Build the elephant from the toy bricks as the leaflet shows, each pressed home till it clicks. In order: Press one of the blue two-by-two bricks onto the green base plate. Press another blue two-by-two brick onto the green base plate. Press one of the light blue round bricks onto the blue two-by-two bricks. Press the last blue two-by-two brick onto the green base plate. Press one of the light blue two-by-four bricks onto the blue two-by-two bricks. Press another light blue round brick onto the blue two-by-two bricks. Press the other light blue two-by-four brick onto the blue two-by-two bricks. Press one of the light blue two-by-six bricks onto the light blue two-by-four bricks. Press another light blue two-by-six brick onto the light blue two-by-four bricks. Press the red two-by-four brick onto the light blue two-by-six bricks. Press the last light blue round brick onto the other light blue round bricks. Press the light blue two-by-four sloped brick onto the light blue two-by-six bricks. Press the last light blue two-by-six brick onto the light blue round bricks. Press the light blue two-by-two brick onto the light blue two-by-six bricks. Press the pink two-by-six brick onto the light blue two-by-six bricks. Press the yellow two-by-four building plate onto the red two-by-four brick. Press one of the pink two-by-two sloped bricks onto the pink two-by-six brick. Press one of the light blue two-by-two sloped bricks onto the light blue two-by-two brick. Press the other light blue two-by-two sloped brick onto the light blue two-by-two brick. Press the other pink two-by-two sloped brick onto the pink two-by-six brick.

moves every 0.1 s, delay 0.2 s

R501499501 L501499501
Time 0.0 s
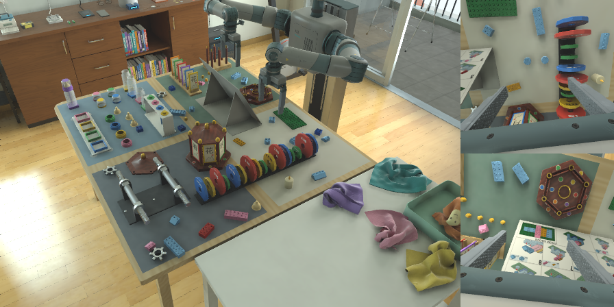C540 R499758757500600500557500418128e474705837 L545751629500600500557500418128e629698619

hold
R501500501
Re499499499 L501500501e498498499
Le498496499
Re499495500 Le499493499
Re499494500 Le499492498
Re498492500 Le499491498
Re498491500 Le499489498
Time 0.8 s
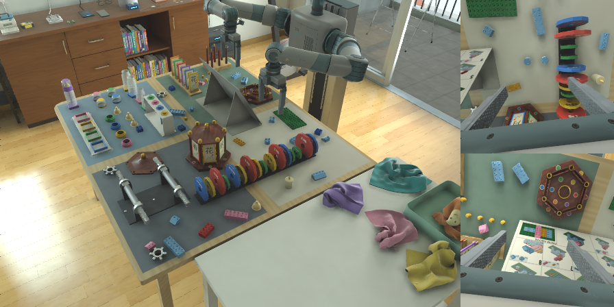C540 R499758757500600500557500418128e474704837 L545752629500600500557500418128e629696619

Re498491500 Le499488498
Re498490500 Le498487498
Re498489500 Le498486498
R501500501e499488500 Le498486498
Re499489500 Le498487498
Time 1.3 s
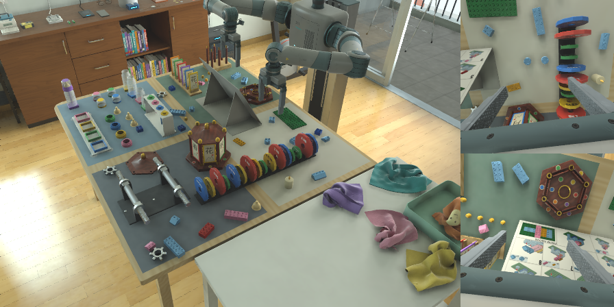C540 R499758757500600500557500418128e473700837 L545751629500600500557500418128e629691618

Re499489500 Le498486498
Re499488499 Le498485498
Re499487499 Le498484499
Re500489499 Le497486499
R501499501e500489499 Le497487499
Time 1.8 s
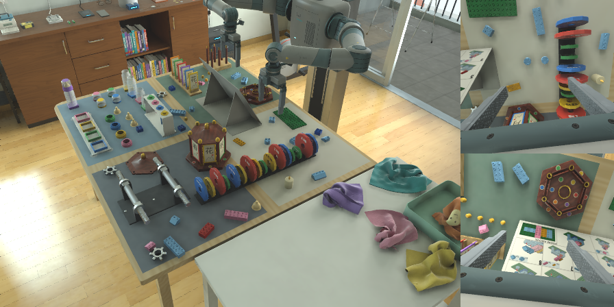C540 R499758757500600500557500418128e473695838 L545752629500600500557500418128e630685617

Re500490499 Le498488499
Re500491500 Le497488500
R501499501e500493499 L501498501e497491500
Re500494499 Le497493500
Re500495499 Le497495500
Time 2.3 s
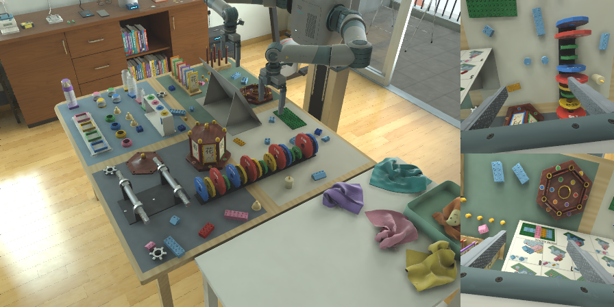C540 R499758757500600500557500418128e473690838 L545752629500600500557500418128e629679617

Re500497499 Le497496500
hold
hold
hold
hold
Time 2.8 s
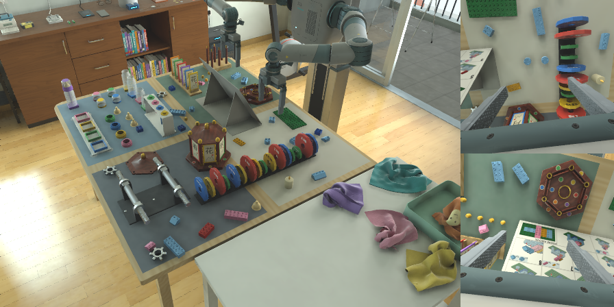C540 R499758757500600500557500418128e473688838 L545752629500600500557500418128e629677617

R493497505499502501460 L502504505500507500460
R482495512499504502460 L503511510500515500460
R464493523498507503460 L504523519500527500460
R448491533497510504460 L505532526500537500460
R435490541497513505468 L507539532500544500500
R428490546497515506500e518494555 L507541534500547501500e493519501
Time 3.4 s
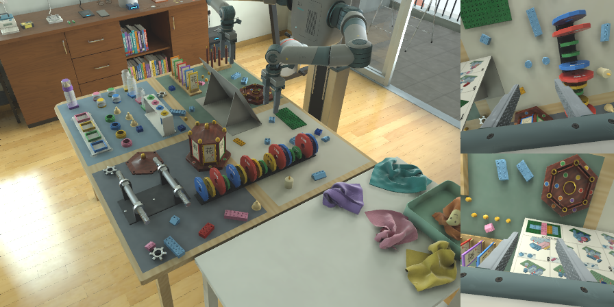C540 R492757761498600499553500415066e474687843 L546756633500600500541500409059e629679617

R425493548497516507500e519495550 L508541534500548501500e491519502
R424497548497516508500e519497544 L508541533500548501500e491518502
R424504548498515508500e517501537 L508542533500548500500e488520503
R424510548498515508500 L508542533500548500500e486521504
R424514549499515508500 L507542533500548500500e484522505
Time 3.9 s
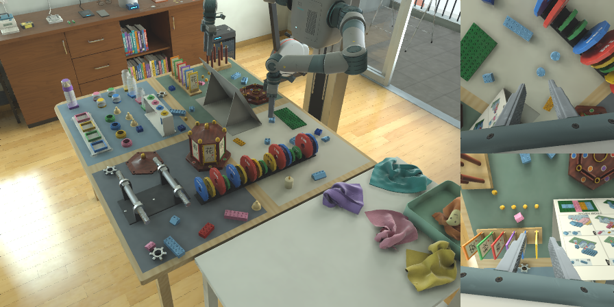C540 R462755779489599495534499406048e481685865 L549773646500600500476500403048e627686617

R424516549499515508500 L508542533500548500500e485522505
R424516548499515508500 L508542534501548500500e483521506
R425516548499515508500 L508540532501546500500e482520507
R425517548500516508500 L507533527501539501500e485515506
R425516548500516509500 L505525520500529501500e489514505
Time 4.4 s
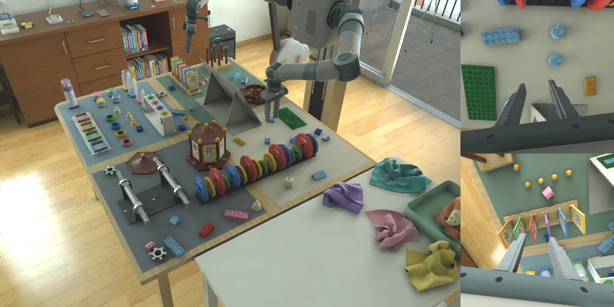C540 R431761799479598497514500401048e486687875 L551791659500600500420500440048e621695619

R425516548500515509500 L504514512500517501500e493507503
R426516547501515509500 Le496505502
R428515546501515508500
R433514543501514508500
R447511534501511506500
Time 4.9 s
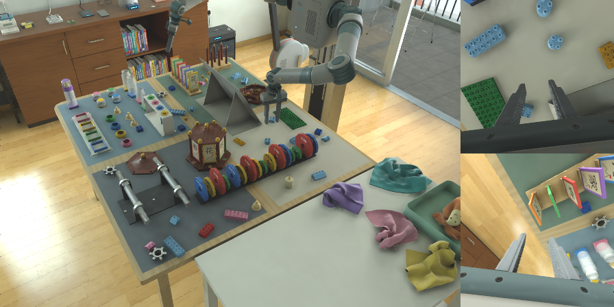C540 R400768819469595502492500400048e485690874 L552799666500600500405500469048e617699620

R462507523501508505500
R480503512
R491500504
hold
hold
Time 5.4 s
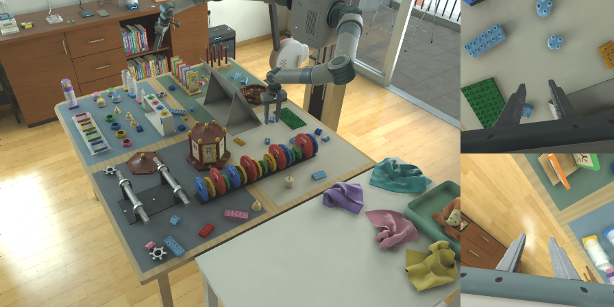C540 R381772831464593507479500402048e481693865 L552799666500600500405500469048e617700620

hold
R502499499
hold
hold
L502499499
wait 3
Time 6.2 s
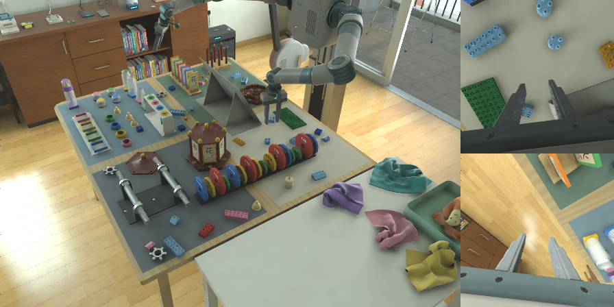C540 R381772831464593508479500402048e481694864 L553799666500600500405500469048e617700620

hold
B500498506
B501494517
B502490529
B503486540
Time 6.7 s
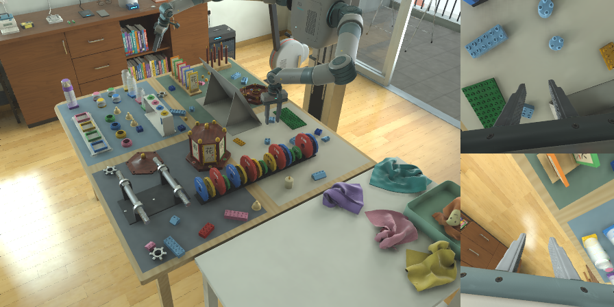C540 R380772826463593507481500402048e479694862 L555799665500600500406500467048e620699621

B503482550
B504478560
B505476568
B505474573
B506473577
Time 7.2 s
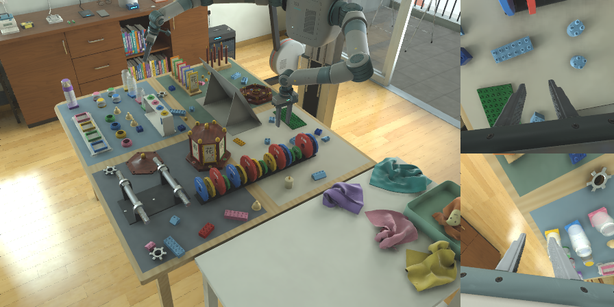C540 R369772790463593500498500400048e463694845 L568799660500600500412500452048e638699626

B506473580
B506473580
B506473578
R502497501500500501500 B506474574
R501498501 B505476569
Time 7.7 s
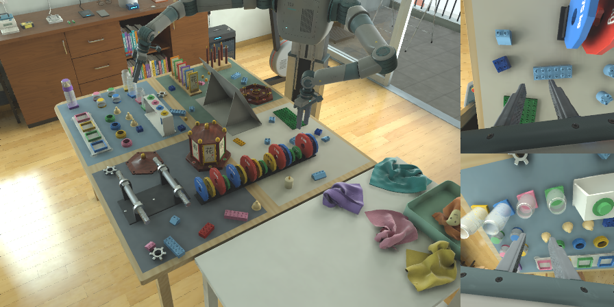C540 R366772726464593490526500403048e441694805 L594799658500600500430500429048e670699645

B504479561
B503482553
B503485543
B502489531
B501493519
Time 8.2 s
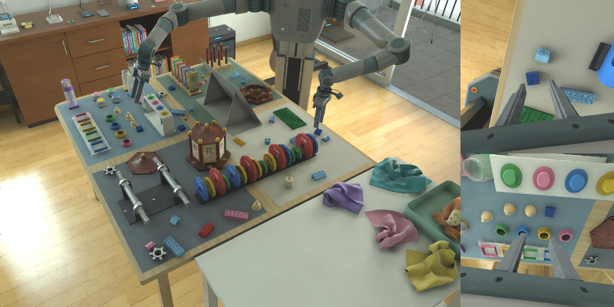C540 R377772672467593482549500413048e431694763 L615799661500600500449500414048e694699670

hold
hold
hold
hold
hold
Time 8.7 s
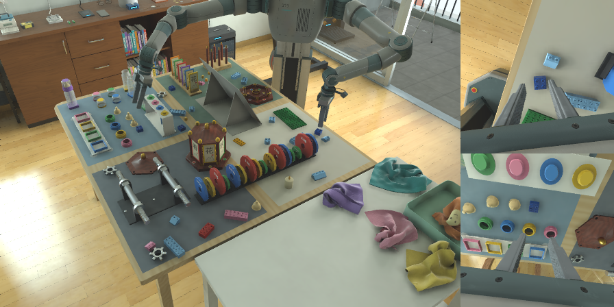C540 R380772665468593481551500414048e430694758 L618799662500600500452500412048e697699673

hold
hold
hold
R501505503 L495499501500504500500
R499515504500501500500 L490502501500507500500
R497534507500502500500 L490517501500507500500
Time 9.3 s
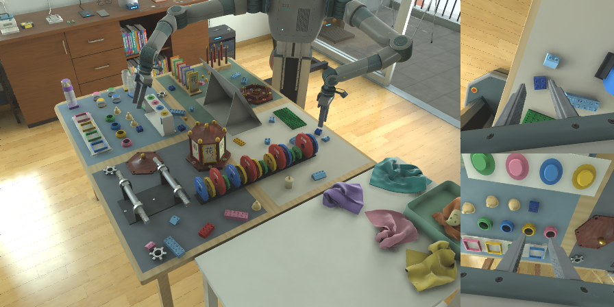C540 R380772665468593481551500414048e430694758 L618799662500600500452500412048e696699673

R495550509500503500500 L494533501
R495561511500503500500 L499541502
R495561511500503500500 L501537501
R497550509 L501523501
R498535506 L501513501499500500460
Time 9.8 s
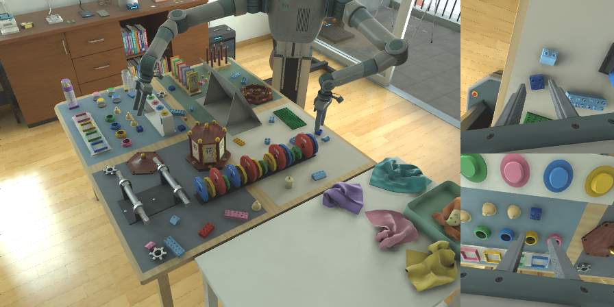C540 R378787668468593482549500413048e431700756 L615807662500600500446500416048e692705672

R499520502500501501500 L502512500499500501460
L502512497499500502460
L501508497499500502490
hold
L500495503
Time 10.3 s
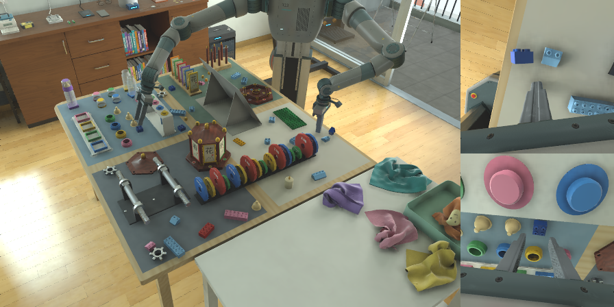C540 R377802670467593482547500412048e434708753 L615813663501600501446501416000e690708672

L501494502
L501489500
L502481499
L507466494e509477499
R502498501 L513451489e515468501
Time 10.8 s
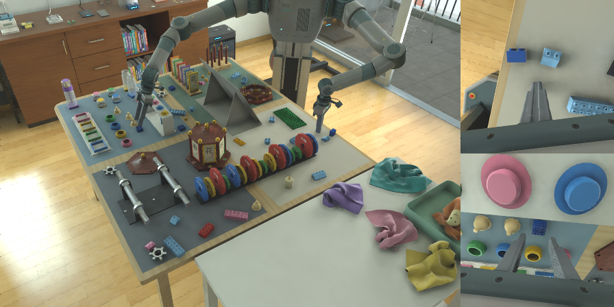C540 R377802670467593482547500412048e434707754 L615812663500600500446500416000e691708672

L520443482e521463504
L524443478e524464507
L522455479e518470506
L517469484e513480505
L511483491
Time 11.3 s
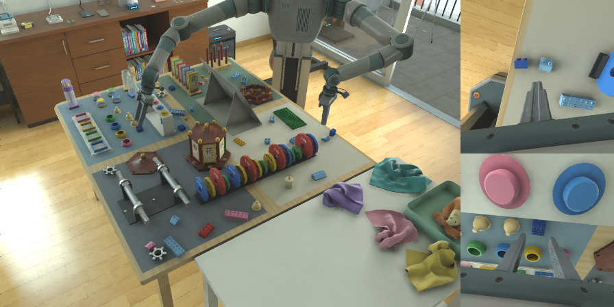C540 R377802670467593482547500412048e434707754 L620794657500600499446499416000e698696674

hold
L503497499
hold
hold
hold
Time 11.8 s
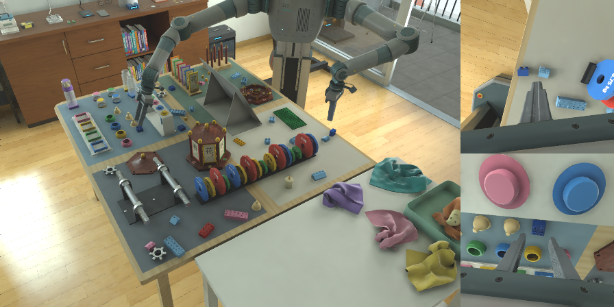C540 R377802670467593482547500412048e434707754 L624786653500600500446500416000e702691675

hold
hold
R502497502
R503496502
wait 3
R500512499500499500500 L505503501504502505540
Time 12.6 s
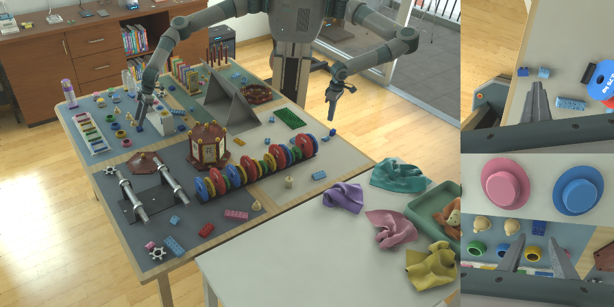C540 R377801670467593482547500412048e434707754 L624786653500600500446500416000e702691675

R500525498500498500500 L509507501508503511540
R500532499 L517514501513505518538
R501528499 L521518501517506524500
R501517501 L524521501519507527500
R501507501499500500460 L525522501520507529500
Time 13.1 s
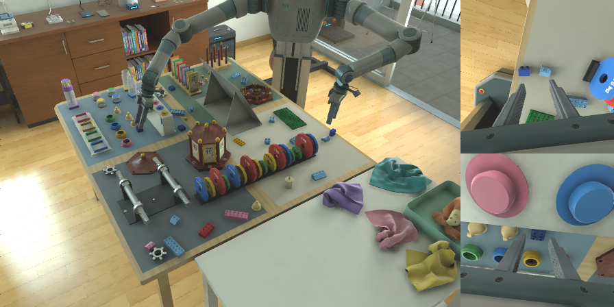C540 R377808669467593482548500412048e436711751 L626788653491599508443501418050e707693679

R501501502500500500460 L526523501521507529500
R501499501500501500469 L525523501520507527500
L519523500516505522500
L513521501511504516500
R501498501 L507514501506502509500
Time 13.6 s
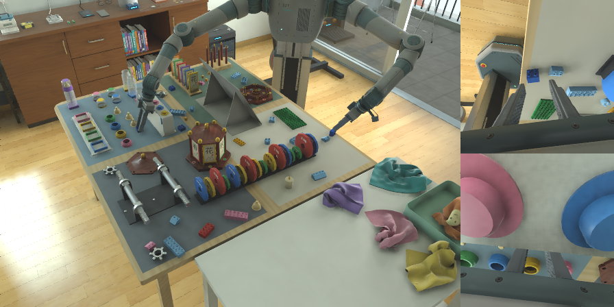C540 R377812669467593482548500413031e438714749 L637798653458583537435502424050e715707687

R501496502
R501491502 L501502501
R500485502
R500475501 L501500501500500500500
R501467501
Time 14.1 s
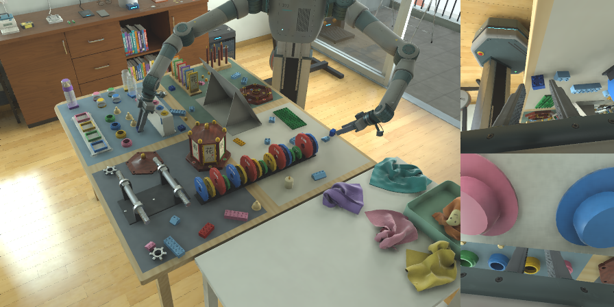C540 R377811669467593482548500412031e437713750 L640804653448571547433500426050e712715687

R501467501
R501474502 L500499501
R502484501
L500499501
hold
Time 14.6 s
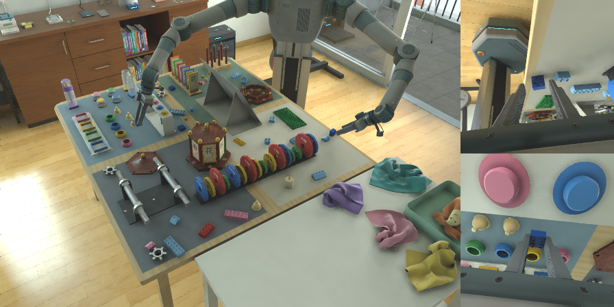C540 R377801669467593482548500412031e434707753 L640804653448571547433500426050e712715687

hold
hold
L494508507500499500500e496503498
L486516512500497500500e495506498
L482522516e494511500
L484521515e494512500
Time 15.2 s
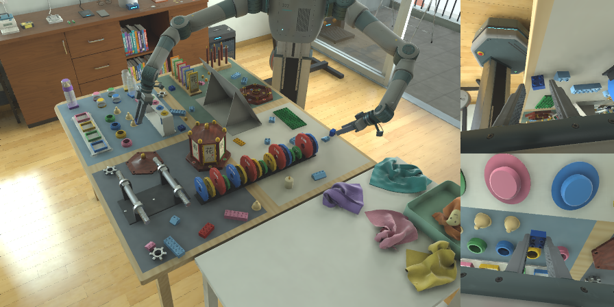C540 R377799669467593482548500412031e433706754 L639805654448571547433500426050e712716687

L489515512
L493509507500500500460
L497504504500500500460
L499502502500500500467
hold
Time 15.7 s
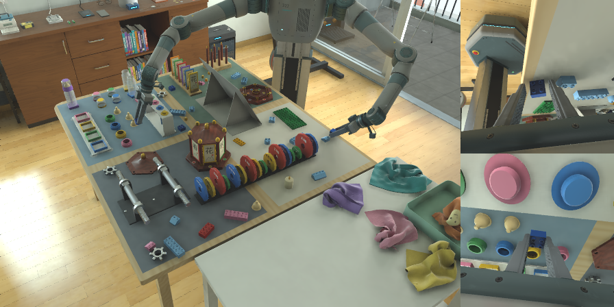C540 R377799669467593482548500412031e433706754 L634812658447571546435500424033e711718688

L500501502
hold
L500498502
L501490502
L501480501
L501469497496501496500
L502466494492501492500
